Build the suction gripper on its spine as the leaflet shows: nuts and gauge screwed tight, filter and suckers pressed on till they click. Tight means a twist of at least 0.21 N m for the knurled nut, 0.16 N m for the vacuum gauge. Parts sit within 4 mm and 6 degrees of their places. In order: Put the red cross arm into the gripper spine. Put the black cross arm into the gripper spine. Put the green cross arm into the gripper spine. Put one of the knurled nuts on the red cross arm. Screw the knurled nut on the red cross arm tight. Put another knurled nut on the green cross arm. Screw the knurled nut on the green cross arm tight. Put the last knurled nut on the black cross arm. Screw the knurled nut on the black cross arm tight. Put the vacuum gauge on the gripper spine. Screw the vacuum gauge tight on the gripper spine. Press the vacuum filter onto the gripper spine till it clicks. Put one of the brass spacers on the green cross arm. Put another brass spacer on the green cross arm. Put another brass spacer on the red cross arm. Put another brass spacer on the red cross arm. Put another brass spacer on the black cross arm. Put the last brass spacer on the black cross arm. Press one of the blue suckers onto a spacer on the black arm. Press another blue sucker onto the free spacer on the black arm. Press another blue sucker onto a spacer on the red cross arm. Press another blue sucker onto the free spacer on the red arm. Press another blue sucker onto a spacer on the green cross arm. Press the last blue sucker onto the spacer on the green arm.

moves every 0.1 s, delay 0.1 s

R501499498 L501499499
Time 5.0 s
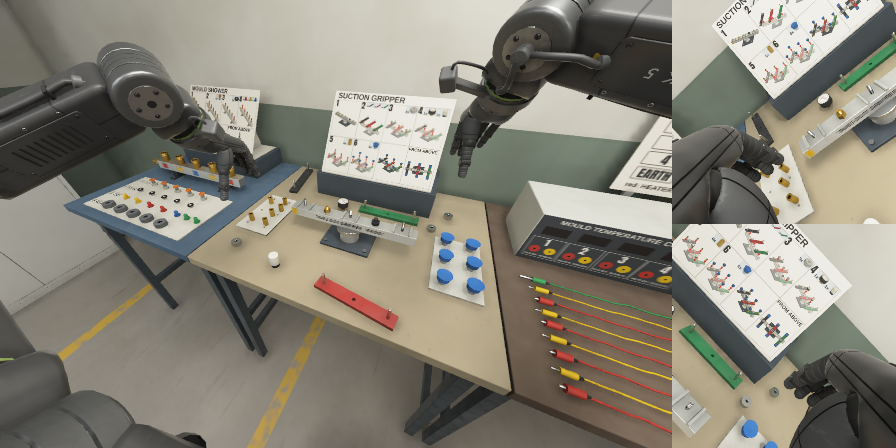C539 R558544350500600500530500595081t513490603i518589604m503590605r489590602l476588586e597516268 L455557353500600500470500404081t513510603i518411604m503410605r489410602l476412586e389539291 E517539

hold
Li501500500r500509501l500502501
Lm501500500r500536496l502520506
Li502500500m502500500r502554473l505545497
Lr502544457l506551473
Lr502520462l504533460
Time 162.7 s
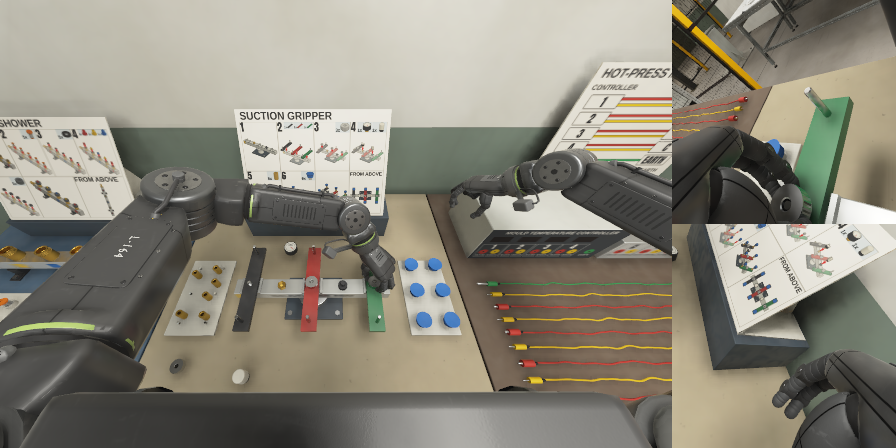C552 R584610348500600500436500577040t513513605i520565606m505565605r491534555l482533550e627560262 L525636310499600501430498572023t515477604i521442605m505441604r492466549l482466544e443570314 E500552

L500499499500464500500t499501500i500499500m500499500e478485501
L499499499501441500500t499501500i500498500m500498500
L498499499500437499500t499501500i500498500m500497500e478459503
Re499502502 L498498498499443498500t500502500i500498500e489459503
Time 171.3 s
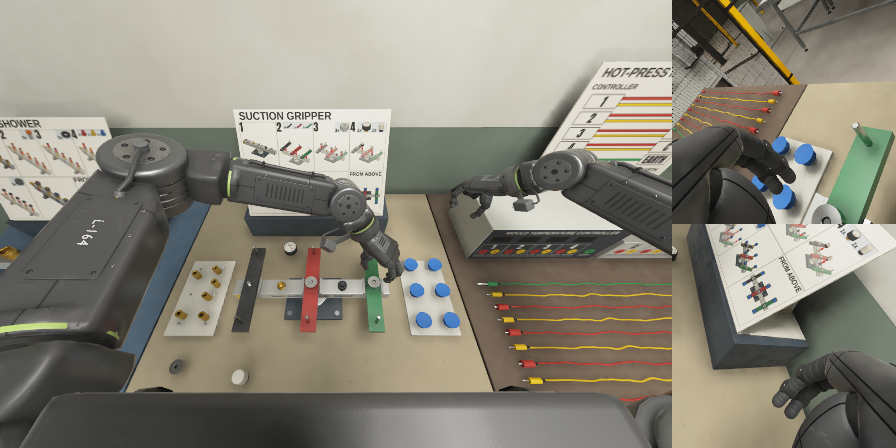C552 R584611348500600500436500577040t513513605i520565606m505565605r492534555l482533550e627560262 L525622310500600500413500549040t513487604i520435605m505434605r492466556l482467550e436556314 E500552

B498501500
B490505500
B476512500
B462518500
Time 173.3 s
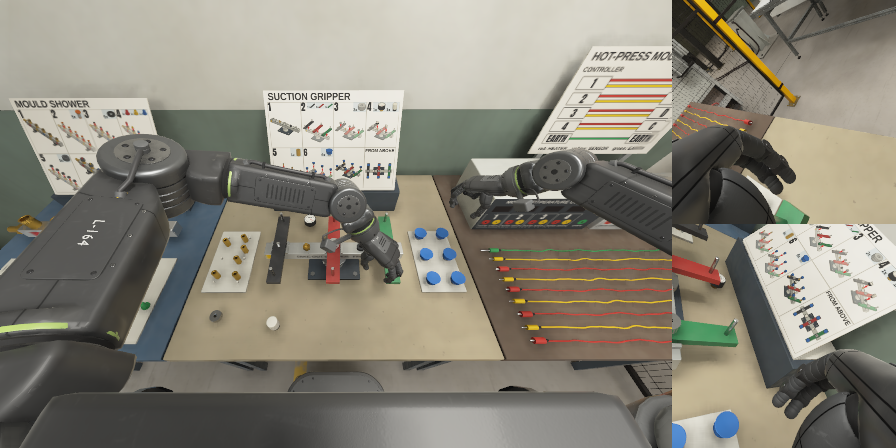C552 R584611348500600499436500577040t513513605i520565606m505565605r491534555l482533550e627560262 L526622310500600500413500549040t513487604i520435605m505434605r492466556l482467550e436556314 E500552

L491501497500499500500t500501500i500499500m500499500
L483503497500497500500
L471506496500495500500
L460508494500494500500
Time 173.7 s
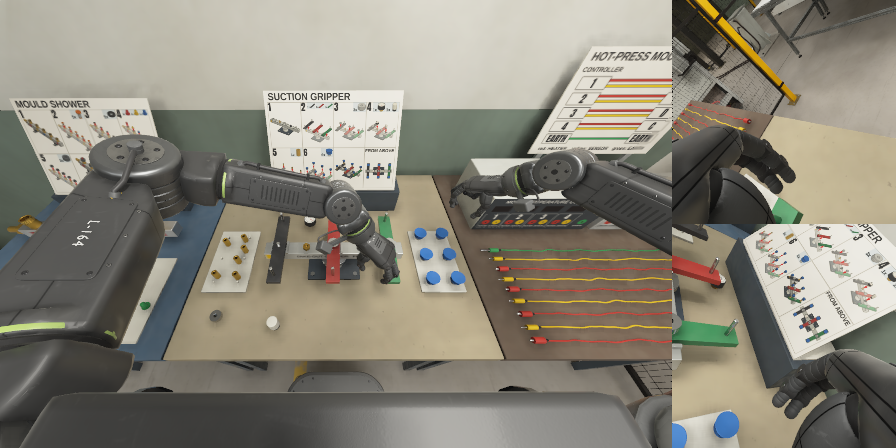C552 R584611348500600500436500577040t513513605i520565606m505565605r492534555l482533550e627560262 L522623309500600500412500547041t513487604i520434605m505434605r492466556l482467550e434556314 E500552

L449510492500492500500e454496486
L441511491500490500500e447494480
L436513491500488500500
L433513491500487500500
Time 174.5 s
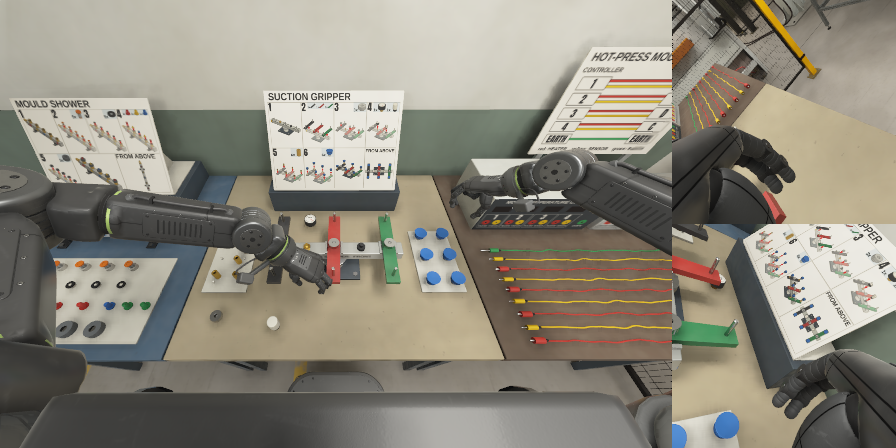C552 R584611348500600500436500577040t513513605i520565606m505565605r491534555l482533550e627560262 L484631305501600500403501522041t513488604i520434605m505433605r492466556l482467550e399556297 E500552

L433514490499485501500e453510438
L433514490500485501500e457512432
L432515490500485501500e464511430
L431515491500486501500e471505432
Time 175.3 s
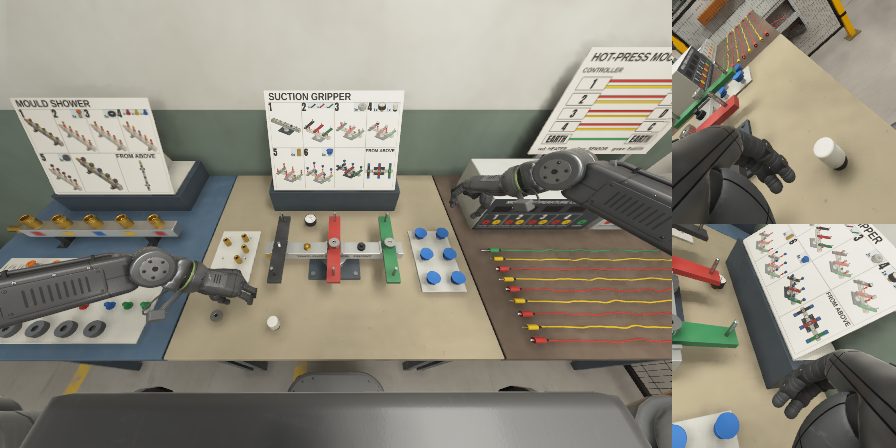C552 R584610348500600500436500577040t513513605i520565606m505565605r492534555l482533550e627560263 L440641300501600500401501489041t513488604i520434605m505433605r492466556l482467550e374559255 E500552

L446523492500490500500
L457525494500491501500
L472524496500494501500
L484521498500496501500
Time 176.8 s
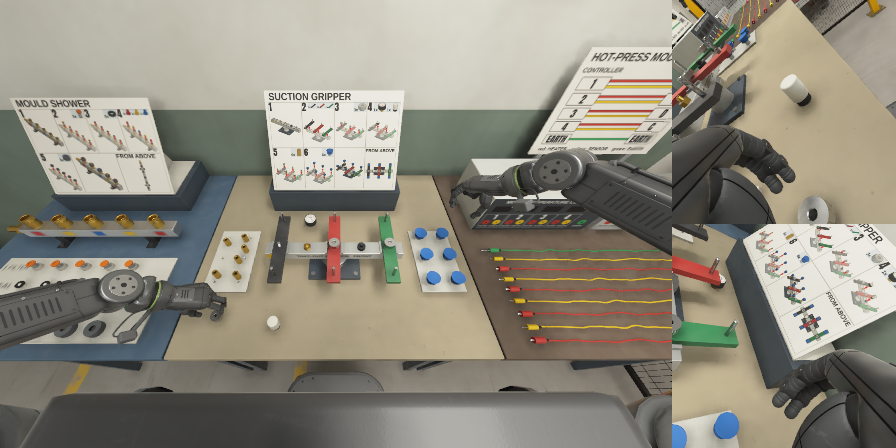C552 R584610348500600500436500577040t513513605i520565606m505565605r491534555l482533550e627560263 L420653297500600500403500475041t513488604i520434605m505433605r492466556l482467550e373560245 E500552

L501504499
L502509499
L502515499499500500500
L501519499t500497500i500503500m500503500
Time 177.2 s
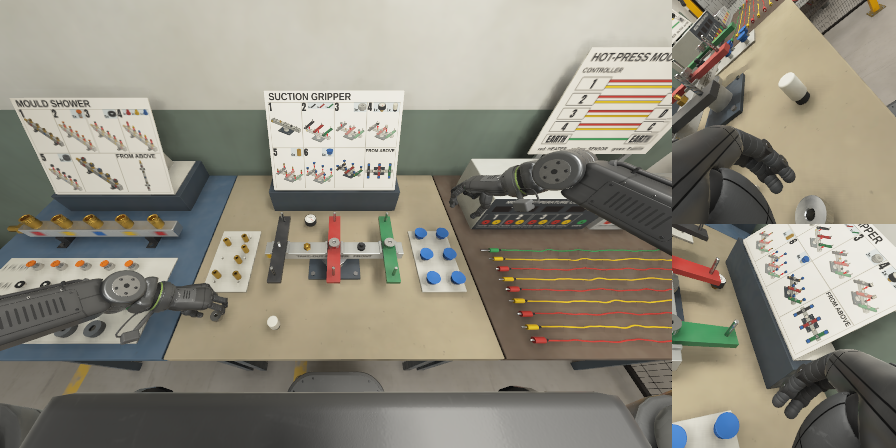C552 R584610348500600500436500577040t513513605i520565606m505565605r491534555l482533550e627560263 L420655298500600500403500475041t513488604i520434605m505433605r492466556l482467550e373560246 E500552

L501518499t500495500i500505500m500505500
L500515499t500495500i500505500m500505500
Lt500496500i500505500m500505500
L500504499t500496500i500505500m500505500
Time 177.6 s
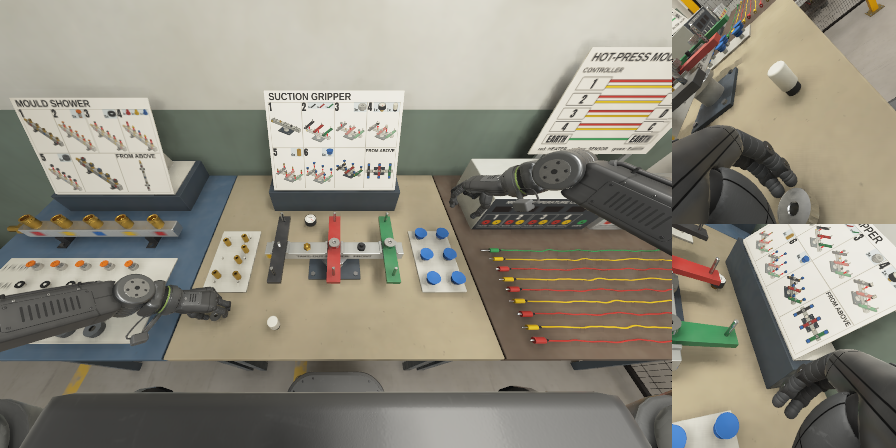C552 R584610348500600500436500577040t513513605i520565606m505565605r491534555l482533550e627560262 L421661297500600499403500475032t513483604i520439605m505438605r492466556l482467550e374562251 E500552

Lt500496500i500505500m500505500
Lt500496500i500505500m500505500
Lt500501500i499500500m500505500
Lt500497499i499502499m500502499
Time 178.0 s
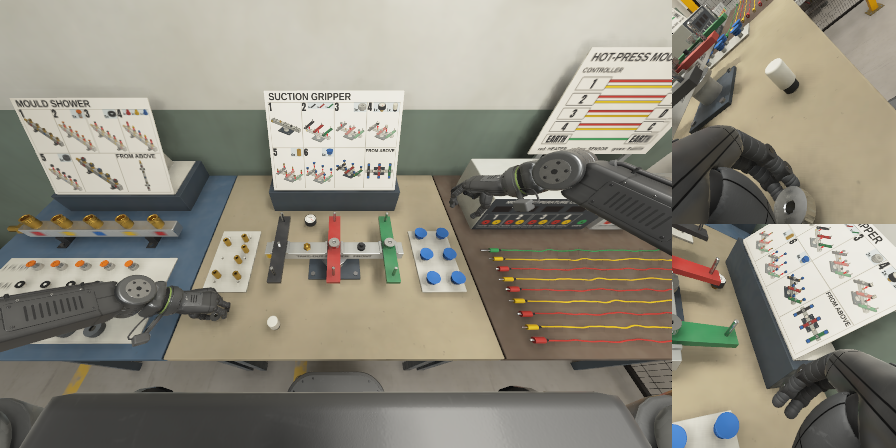C552 R584610348500600500436500577040t513513605i520565606m505565605r491534555l482533550e627560263 L421661297500600499403500475025t513481605i521443606m505443606r492466556l482467550e374562252 E500552

Lt501490498i499505499m500503498r500500498l500500499
Lt501485497i499507499m500504498l500500498
Lt500489498i500505499r500500497
Lt500489497i499506498l500500498
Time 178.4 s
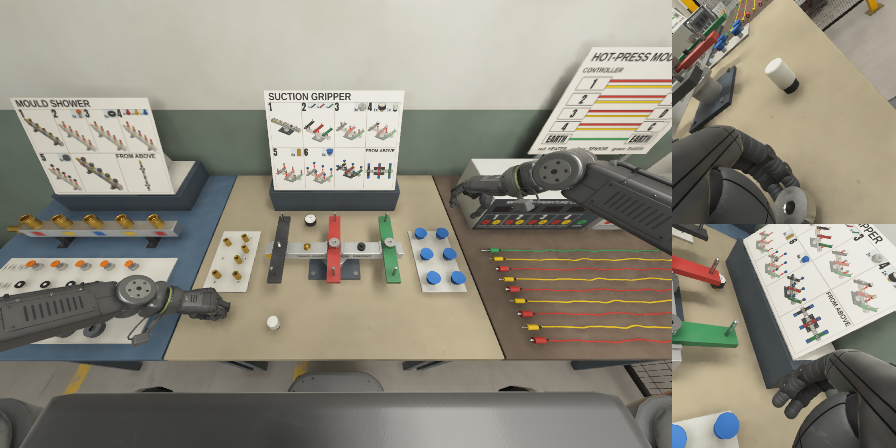C552 R584610348500600500436500577040t513513605i520565606m505565605r491534555l482533550e627560263 L421661297500600499403500475024t513480604i520443606m505444605r492466554l482467548e374562252 E500552

L500496499m500505498r500500498l500500498
L500488499500499500500t501488497r500500498
L503480501500496500500r500500498l500500498
L506473505501492500500r499500498
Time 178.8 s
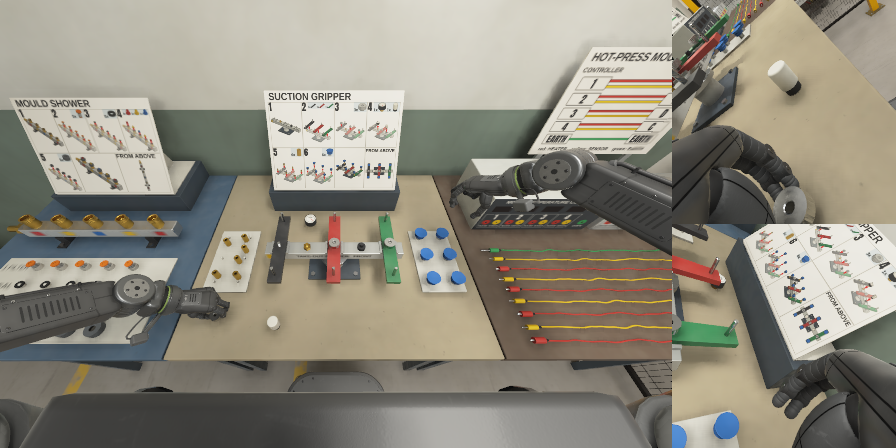C552 R584610348500600499436500577040t513513605i520565606m505565605r491534555l482533550e627560262 L421659297500600499403500474023t513480604i520443605m505444605r492466552l482467546e373562251 E500552

L512470511501486500500m500506498r499500498l500499498
L518469517500482500500t501487497i499507499r500500498
L523470522500479500500t501485496i499508498m500507498r500499498l500499498
L525473525500478500500
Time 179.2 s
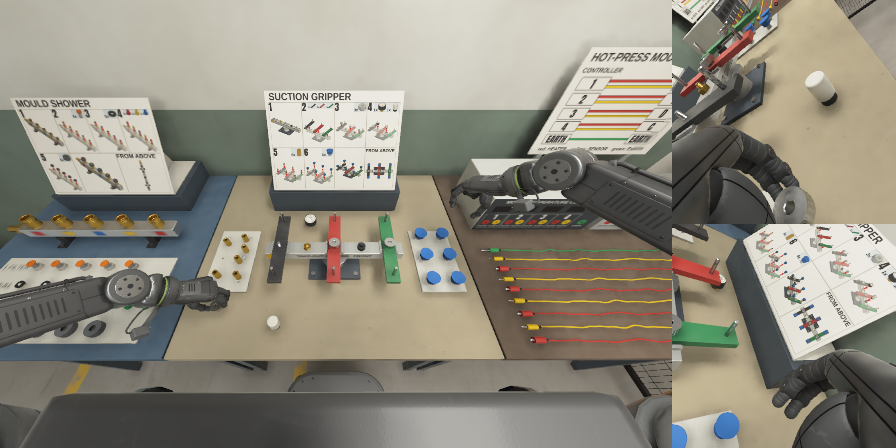C552 R584610348500600500436500577040t513513605i520565606m505565605r491534555l482533550e627560263 L425650302500600500409500459023t513480604i520443605m505444605r492466549l482466544e373560246 E500552

L526475526500477500500r500499499l500499499
L526478525500476500500r500499499
L526479525501476499500
L526480525501476499500
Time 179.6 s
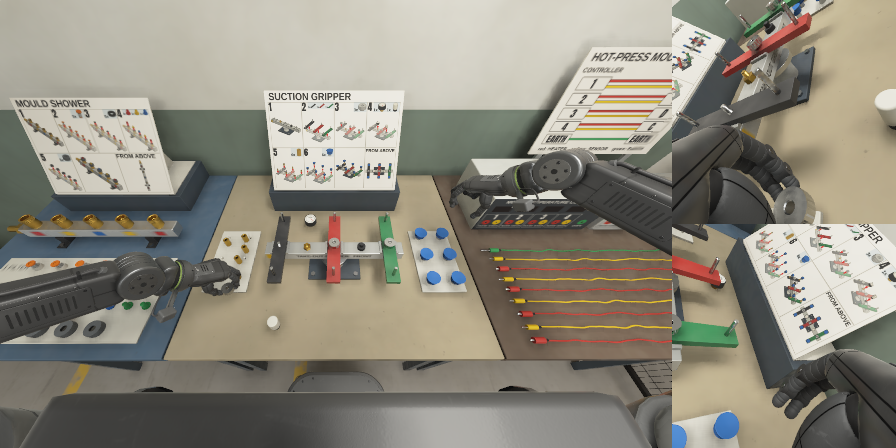C552 R584610348500600499436500577040t513513605i520565606m505565605r491534555l482533550e627560263 L433642310499600499422499437023t513480604i520444605m505444605r492465548l482465543e373559249 E500552

L526480525501476499500
L525481526501476500500
L525481526501475500500
L525481526501475500500
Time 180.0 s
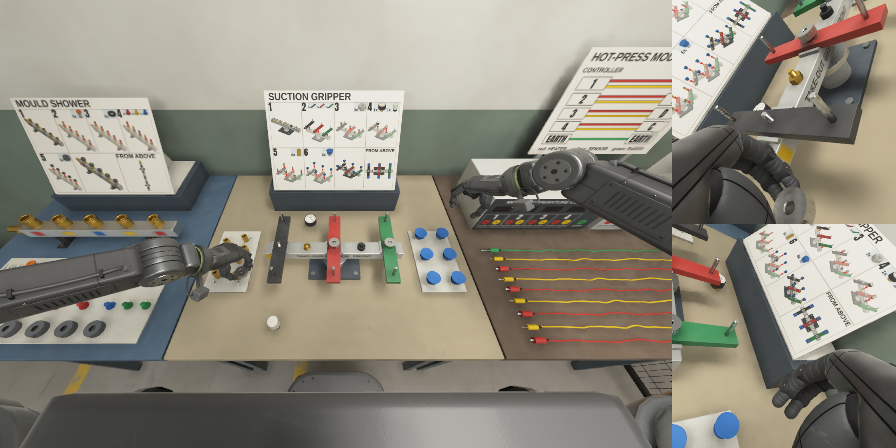C552 R584610348500600500436500577040t513513605i520565606m505565605r491534555l482533550e627560263 L442636319499600499442499419023t513480604i520444605m505444605r492465547l482465543e374560257 E500552

L526481525501476499500
L527481526501476500500
L528482527501477500500
L529483528501477500500
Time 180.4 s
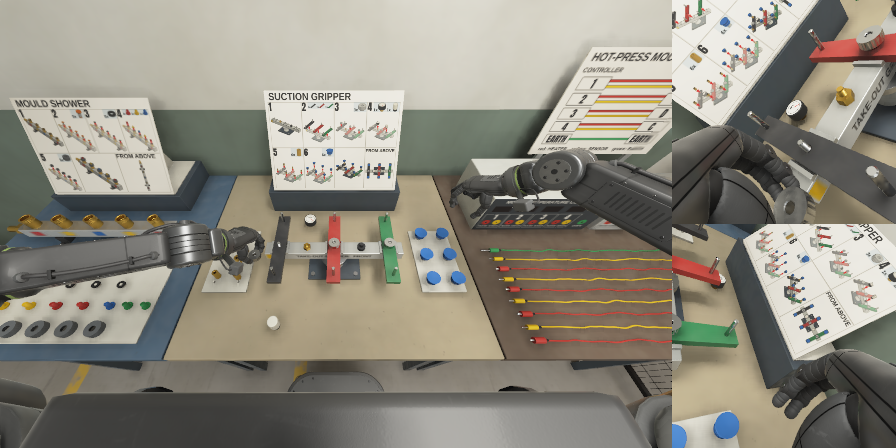C552 R584610348500600500436500577040t513513605i520565606m505565605r491534555l482533550e627560262 L450630328500600499467499406023t513480604i520444605m505444605r492465547l482465543e379561269 E500552

L528488528501479500500
L526495525501481500500
L520503519501485500500
L512509511501490500500
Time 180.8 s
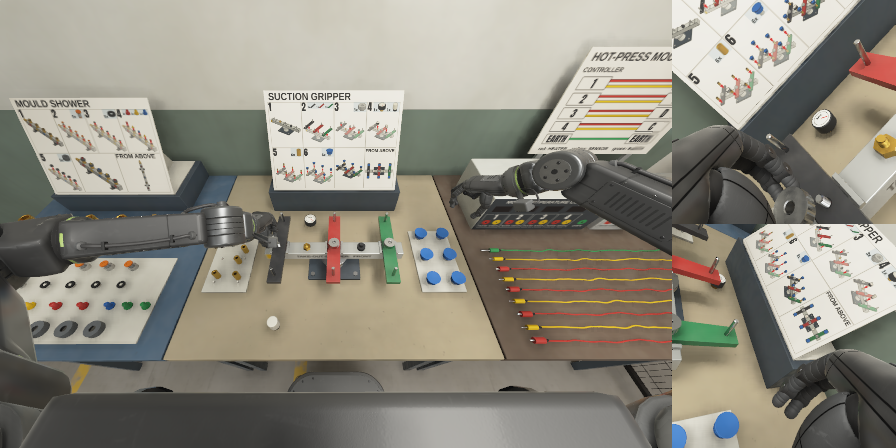C552 R584611348500600499436500577040t513513605i520565606m505565605r491534555l482533550e627560262 L460627337500600500490500400023t513479604i520444605m505444605r492465547l482465543e387563284 E500552

L505511505
hold
hold
hold
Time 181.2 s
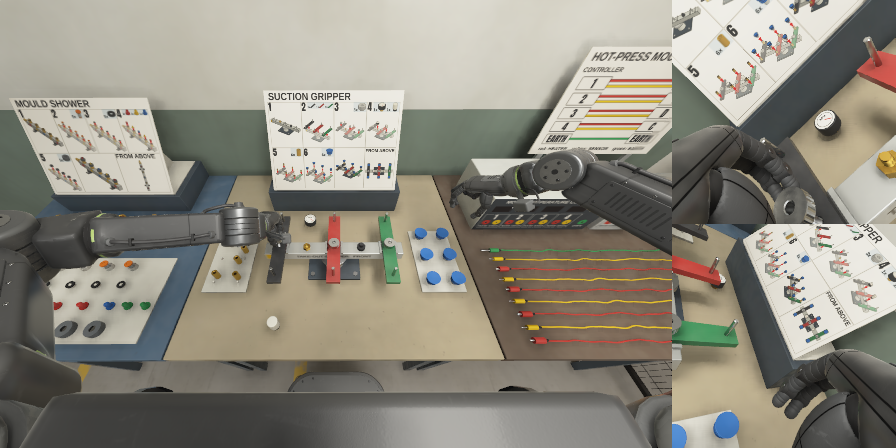C552 R584610348500600500436500577040t513513605i520565606m505565605r492534555l482533550e627560262 L462630339500600500497500400023t513479604i520444605m505444605r492465547l482465543e392566289 E500552

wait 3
L499500498
hold
L499500499500499500500
L499499499
hold
hold
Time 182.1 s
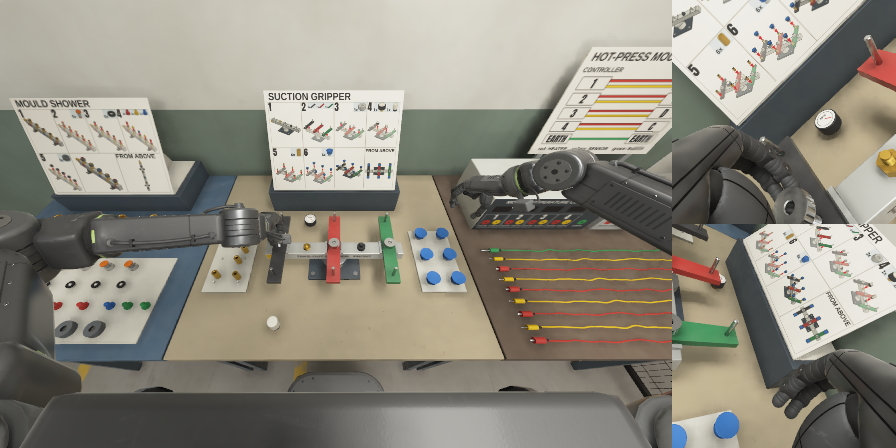C552 R584610348500600500436500577040t513513605i520565606m505565605r491534555l482533550e627560262 L462630339500600500497500400023t513479604i520444605m505444605r492465547l482465543e392567289 E500552

hold
L499502499
L499504498
L499506498
L499506498
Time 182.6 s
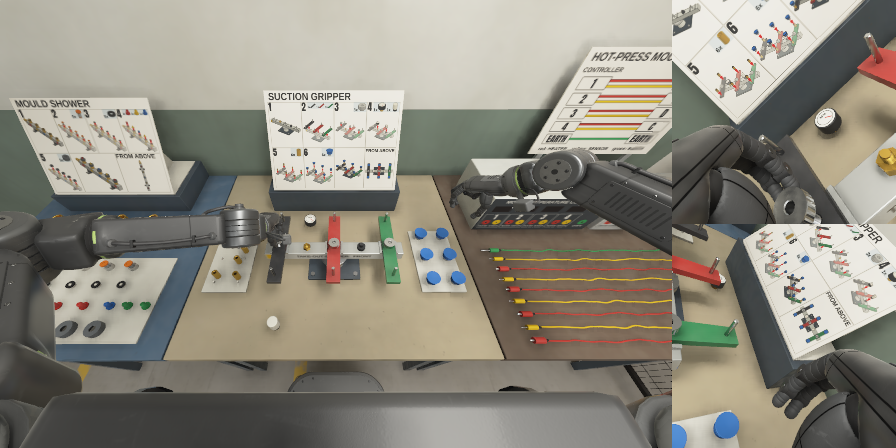C552 R584610348500600500436500577040t513513605i520565606m505565605r491534555l482533550e627560262 L461631339500600500498500400023t513479604i520444605m505444605r492465547l482465543e392567289 E500552

L499506499
L500506499
L500507499
L500507499
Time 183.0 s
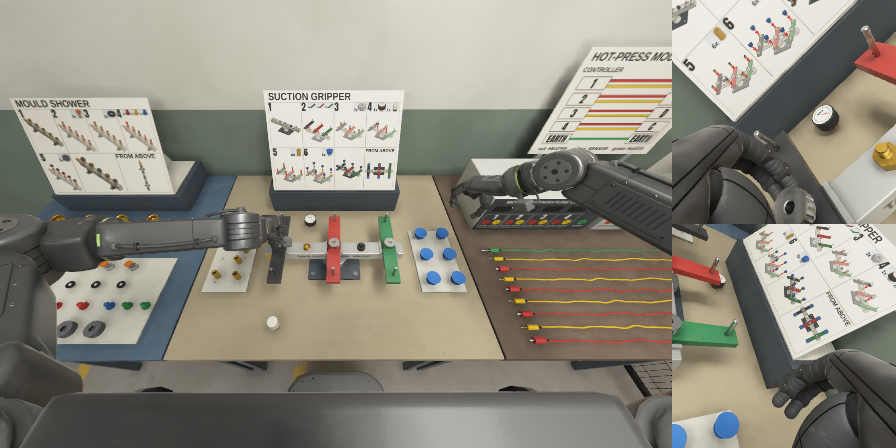C552 R584610348500600500436500577040t513513605i520565606m505565605r491534555l482533550e627560262 L461633339500600500498500400023t513479604i520444605m505444605r492465547l482465543e392568289 E500552

L499507499
L499506499
hold
hold
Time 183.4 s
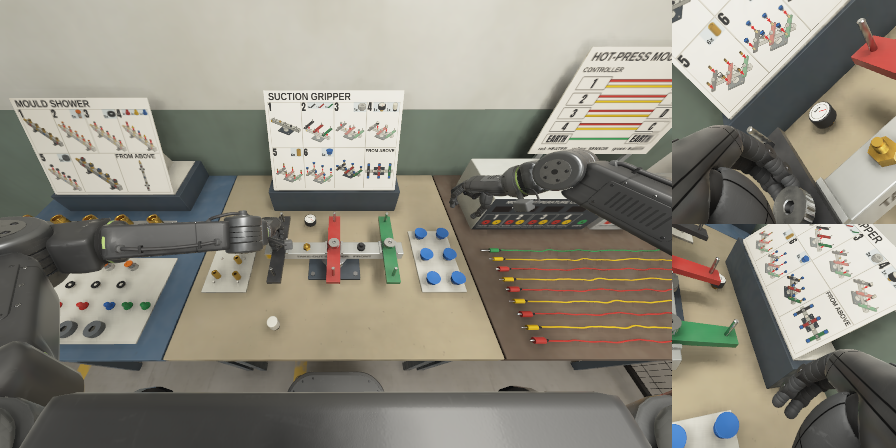C552 R584610348500600500436500577040t513513605i520565606m505565605r491534555l482533550e627560262 L461635339500600500498500400023t513479604i520444605m505444605r492465547l482465543e393569289 E500552

L499499499
hold
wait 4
L499500498500523500500t502488498i499506499m500506498
L500501498499546500500t501496499i500502499m500502499
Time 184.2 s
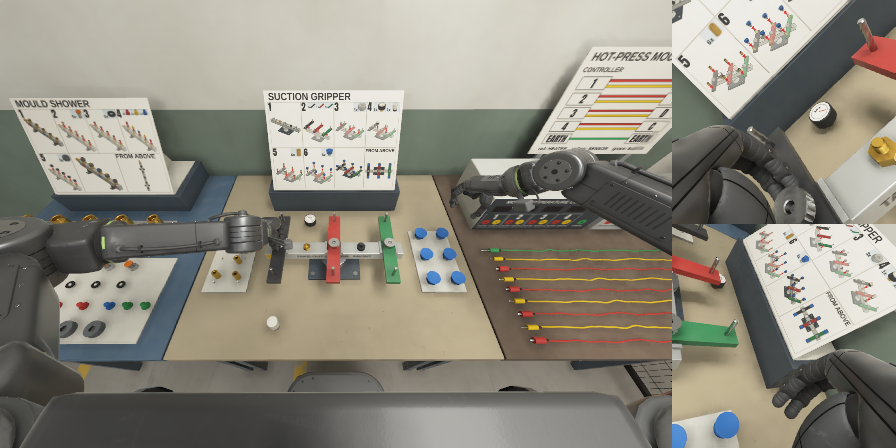C552 R584610348500600500436500577040t513513605i520565606m505565605r491534555l482533550e627560262 L461635339500600500498500400023t513479604i520444605m505444605r492465547l482465543e393569289 E500552

L499501497499564500500t500499500i500501500m500501500e485474487
L500501497499569499500i500501500m500501500e495463500
L499499498500562499500i499501500m500501500r500502508l501502507
L499498501501552498500t500495499i499504499m500505498r500502507
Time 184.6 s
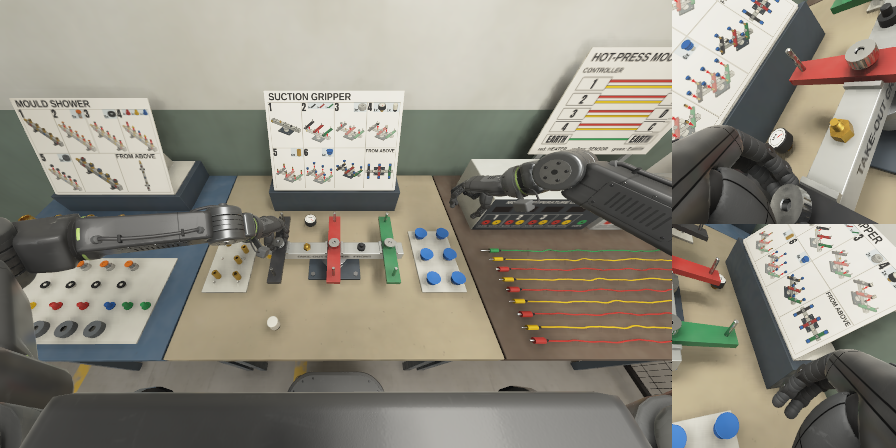C552 R584611348500600500436500577040t513513605i520565606m505565605r491534555l482533550e627560262 L462636338498600498441498419025t513479604i520442606m505441606r492465547l482465543e389562285 E500552

L498497502502545499500t501491498i499505499m500507498r500500503l500501503e507495509
L499498501501549499500r500500498l500500498
L499498500500558499500t499491498l500500498
L500497499499567498500t497493498r500500498l500500498
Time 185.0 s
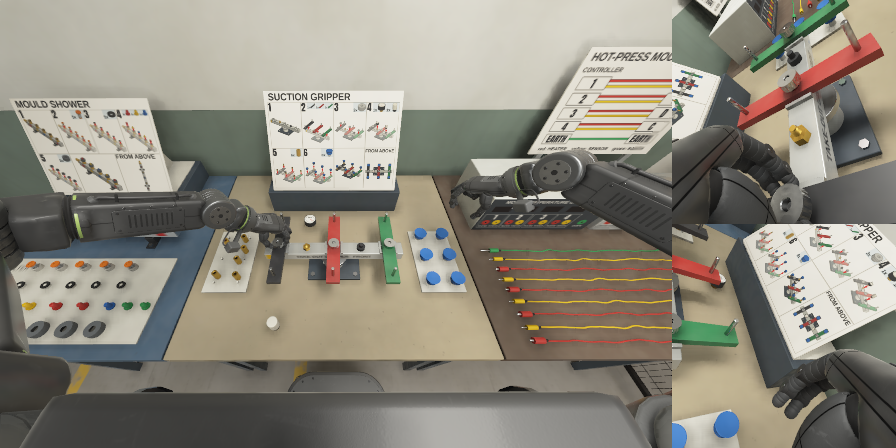C552 R584611348500600500436500577040t513513605i520565606m505565605r491534555l482533550e627560262 L461636339497600500406498465023t515478604i520442606m505442606r492466552l482467547e390557289 E500552

L500498499499570498500t497494499r500500498
L501498499499555498500t499498499i500502499m500503499r500500499
L501500499499532498500t501500500i500499500m500500499r500500501l500500501
L501500499499498499500t501501500m500499500e503500503
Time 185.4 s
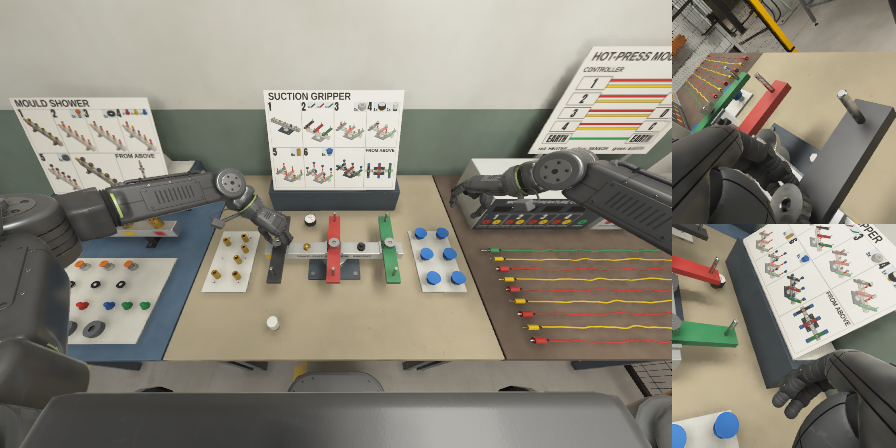C552 R584610348500600499436500577040t513513605i520565606m505565605r491534555l482533550e627560262 L461636339499600501407499537024t514478604i520442606m505441606r492466550l482467546e398565295 E500552

L500501498499467500500t500501500i500498500m500498500e485493488
L499500498500445500500t500501500i500497500m500497500
L499500498500435500500t500502500i500497500m500497500
L499499499501437499500
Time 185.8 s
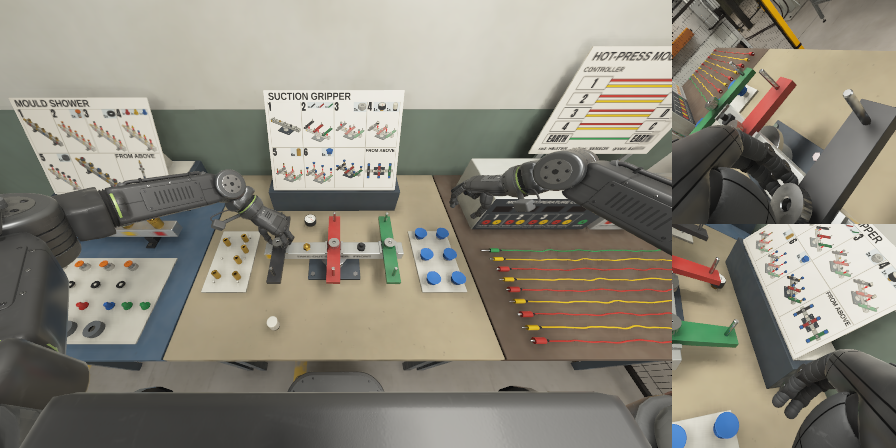C552 R584610347500600500436500577040t513513605i520565606m505565605r491534555l482533550e627560262 L461636339499600500402499518028t515481604i520440606m504440606r492466551l482467547e396564293 E500552

L501498498501444499500t499502500r500500502l500500501
L502498497501450498500e491493489
L504498496500450498500t498501500m501500500l500500501e490517485
L502499498500444498500i500502500m501501500r500500503l501501503e492535484
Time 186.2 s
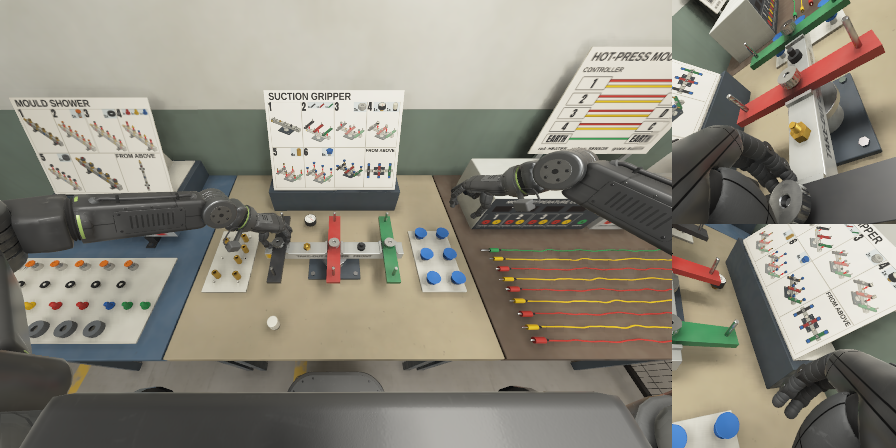C552 R584610348500600500436500577040t513513605i520565606m505565605r491534555l482533550e627560262 L461636339498600500412498452032t514482604i520438606m504438606r492466553l482467547e390557288 E500552

L499498500502437499500t499500500
L498498502503432500500t500494499i499504499m500503499r500500501l500500501
L499497502503444500500t500488498i499506499m500506498r500500498l500500498
L500497501503465500500t501484496i499508498m500509497
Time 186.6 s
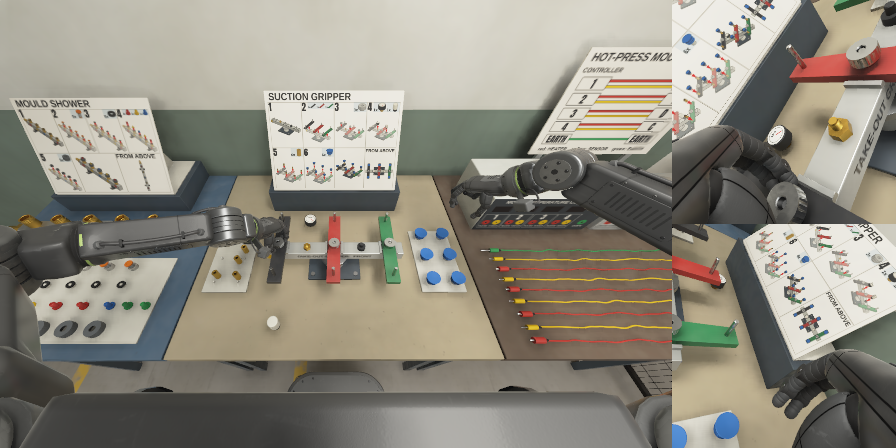C552 R584610348500600500436500577040t513513605i520565606m505565605r491534555l482533550e627560262 L462637339499600498461498408030t513482604i520440605m505438606r492466556l482467550e389569284 E500552

L500499500501498500500r500500497l501500498
L499500499500530500500t502485496i499507498m500507498l501499498e491487493
L499500499499553500500t503485496r500500498
L499499498500564500500r500500498l500500498
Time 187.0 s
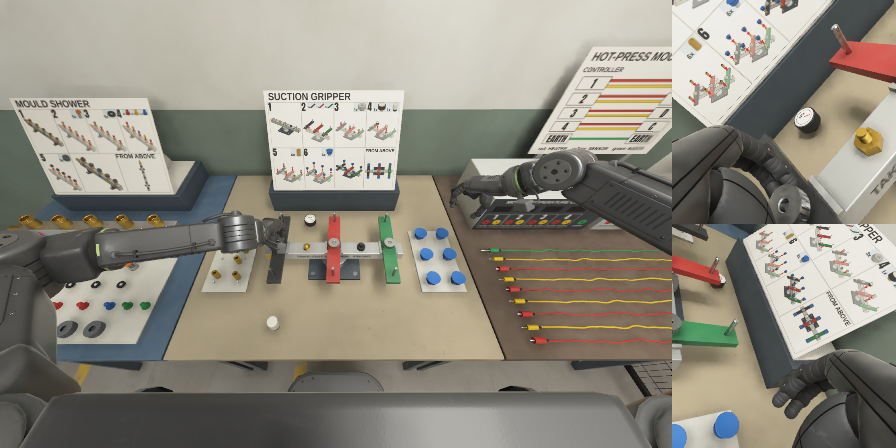C552 R584611348500600500436500577040t513513605i520565606m505565605r491534555l482533550e627560262 L462636339500600499477499403023t513478604i520443605m505442604r492466552l483467547e390571285 E500552

L499499499500563499500r500500498l500500498e500464508
L499499500501557499500r500500498
L499498501501551499500
L499498501501553499500m500507498r500499498l500499498
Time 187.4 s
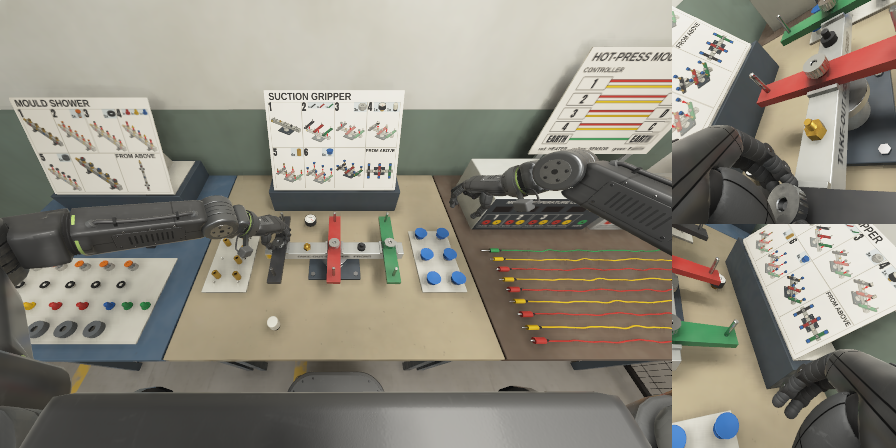C552 R584610348500600499436500577040t513513605i520565606m505565605r491534555l482533550e627560262 L462636338499600499419498441023t513477604i520442605m505441605r492467550l482467545e389561285 E500552

L500498500500560499500
L501499500499566498500
L501499499499568498500t499488497m500506499
L501498499499538498500t499495499i500503500m500503500
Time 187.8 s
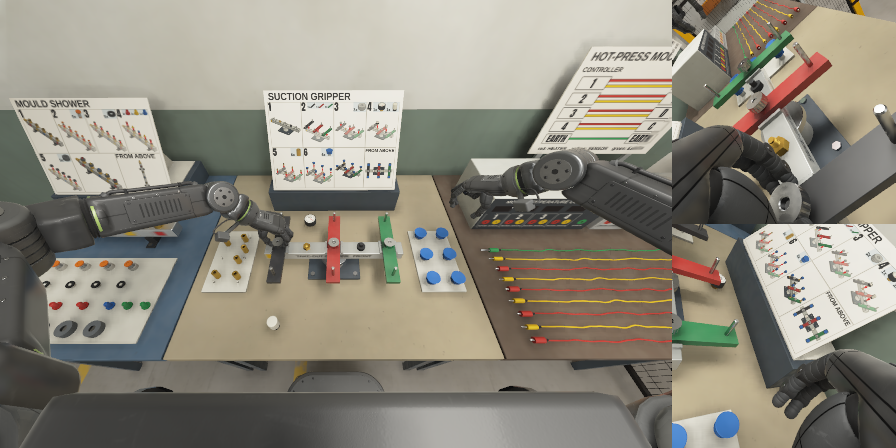C552 R584610348500600500436500577040t513513605i520565606m505565605r492534555l482533550e627560262 L461636339498600500400498502023t515477604i520442605m505442605r492466548l482466543e393564291 E500552

L501498498500495499500t499500500i500499500m500499500e498500498
L500499498500457500500t500501500
L499499498501439501500t500501500i500498500m500497500
L499499498500437500500i500498500e478479479
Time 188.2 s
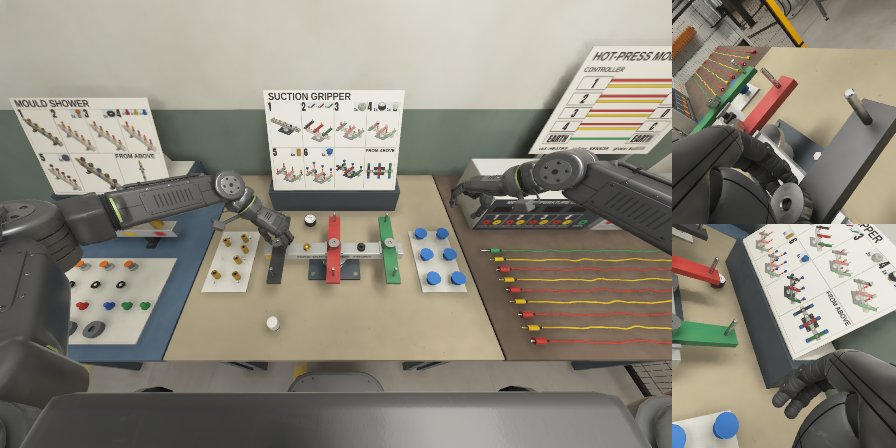C552 R584611347500600499436500577040t513513605i520565606m505565605r491534555l482533550e627560262 L461636339499600500401499517026t514480604i520440605m505441605r492466548l482466543e395566292 E500552

L500498498501441499500
L502499498501446498500e488500485
L502499497501444498500
L501499498501440499500t498499500i500501500m500502500r499501507l500502507
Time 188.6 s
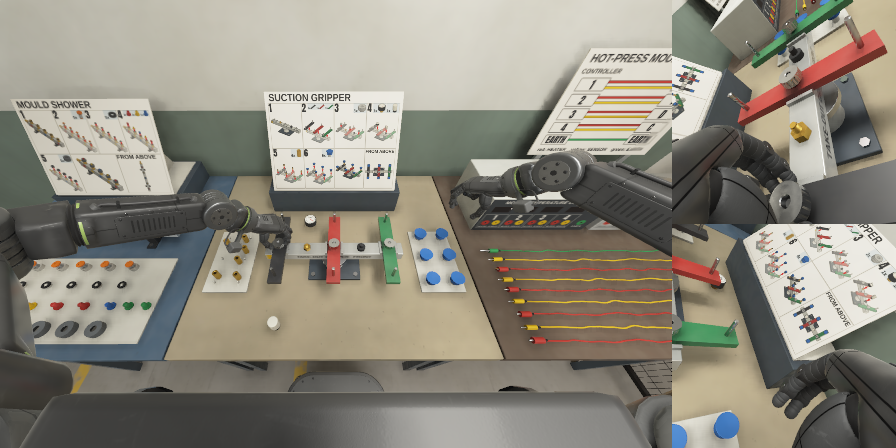C552 R584611348500600500436500577040t513513605i520565606m505565605r492534555l482533550e627560262 L461637339498600499413498450029t515480604i520438605m505439605r492466548l482466543e389561287 E500552

L499497501502434499500i500504500
L499497502503434499500m501500500
L500497502503450499500t499499500i499500500m500501500
L499498501503474500500t500494499i499501500m500504499r500499500l500499499
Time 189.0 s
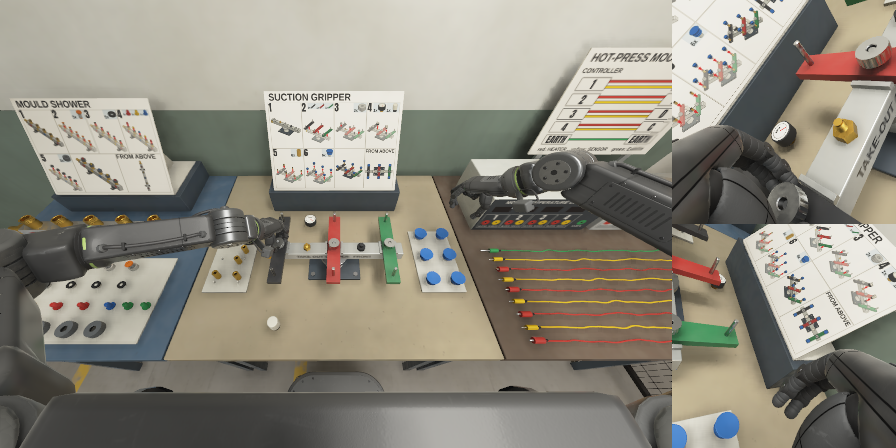C552 R584611348500600500436500577040t513513605i520565606m505565605r491534555l482533550e627560262 L462637339500600498466498406027t513479604i520441605m505439605r491467555l482468550e389570284 E500552

L499499500502509501500t501487497i499504499m499507498r500500498l501500498
L499500499500538501500t501484496i500506499m500507498l501500498
L499500499500557501500r500500498l501500498e488475493
L499500499500564500500t500484496i500507499m500507498r500500498l501500498
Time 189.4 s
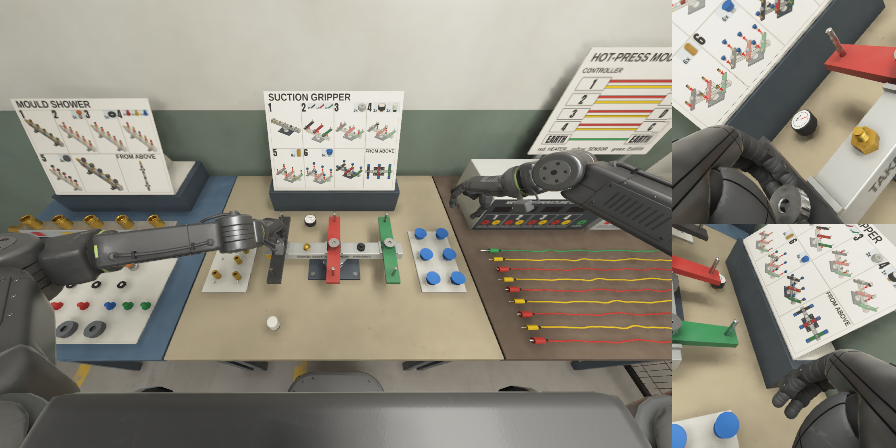C552 R584611348500600500436500577040t513513605i520565606m505565605r491534555l482533550e627560262 L462637339500600499473499404024t514478604i519441605m505441605r491467554l482467548e389572284 E500552

L499499500500562499500t500486496m500508498r500500498e501466510
L498499502501557499500r500500498l500500498
L498499503501554499500t501488496i499505498m500507498r500500498l500500498
L499499502501557499500t500489497i499504499r500500498
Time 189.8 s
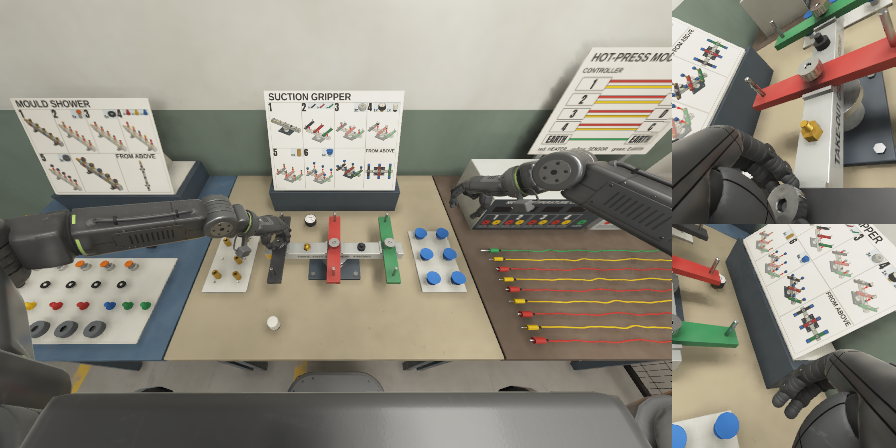C552 R584611348500600500436500577040t513513605i520565606m505565605r491534555l482533550e627560262 L462636338498600499417498445023t513477604i520443605m505441605r492467551l483467546e388562285 E500552

L501499501500563498500t499490498r500499498l500499498
L501499500499568498500r500499498e530517528
L502499500499559497500t498493498i499504499m501504499r500500499e533509531
L501499499500521498500t499497499i500501500m500501500r500501501l500501501
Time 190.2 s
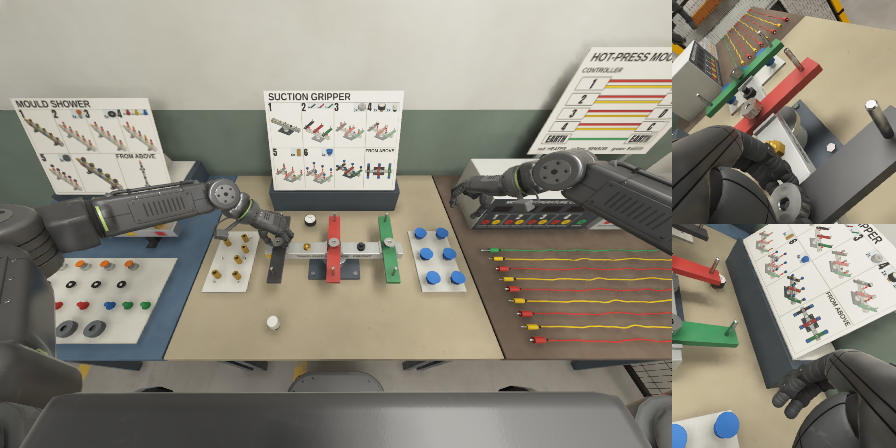C552 R584610348500600500436500577040t513513605i520565606m505565605r491534555l482533550e627560263 L461636339498600500401498510023t515477604i520442605m504441605r492466549l482466544e394566292 E500552

L501499499500479499500t500500499i500499500m500499500l500501501
L500499498500449500500t500500499i500498500m500498500e476487478
L499499498500438500500t500501500i500497500m500497500
L500498498501440499500m500497500
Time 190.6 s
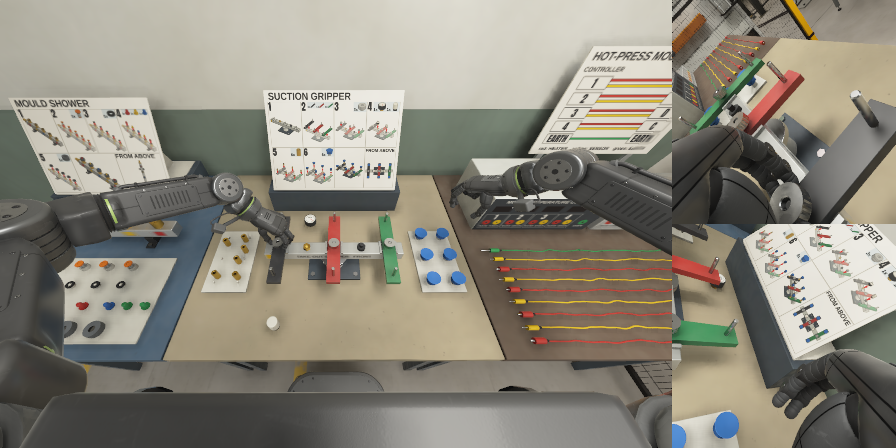C552 R584610347500600499436500577040t513513605i520565606m505565605r491534555l482533550e627560262 L461636339499600500400499509027t514480604i520440605m505441605r492467550l482467545e394565291 E500552

L501498498501446498500
L503498497501449498500m499500500e490504487
L502499497500446498500t500502500m500501500r500500501l501500501e491529483
L501499499501440499500t498498500i499503500m501502500r500499506l500500506
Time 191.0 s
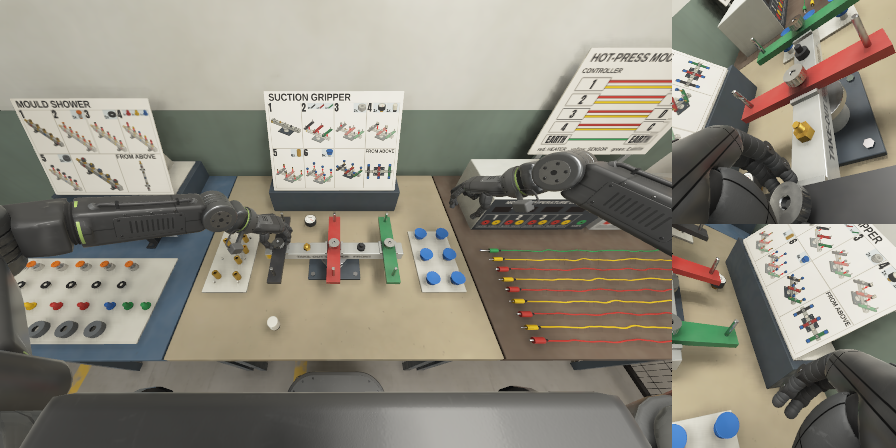C552 R584611348500600499436500577040t513513605i520565606m505565605r491534555l482533550e627560262 L461637339499600499415498447030t514480604i521438605m504438605r492467550l482467545e389559287 E500552

L498498502502434500500i499505500m501504501
L498497503503436500500t499499500i500501500m501500500l500500504
L499497502503454499500t500496499i500501499m500502499r500499500l500499500
L499498501502480500500t501490498i499504499m500504498r500500497l501500498
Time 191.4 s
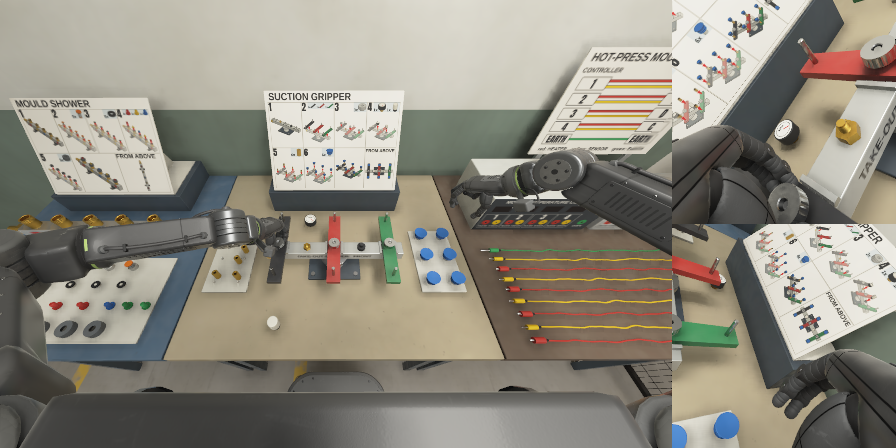C552 R584610348500600500436500577040t513513605i520565606m505565605r491534555l482533550e627560262 L462636339500600498469498405027t513479604i520441605m505439606r492466555l482467550e389571284 E500552

L499499500501515500500t501485496i499506498m500506498
L499501499500542501500t502485496l501500498e489480493
L498501499499559501500t502484496i500507499m500506499r500500498l501500498
L499500499499564500500r500500498
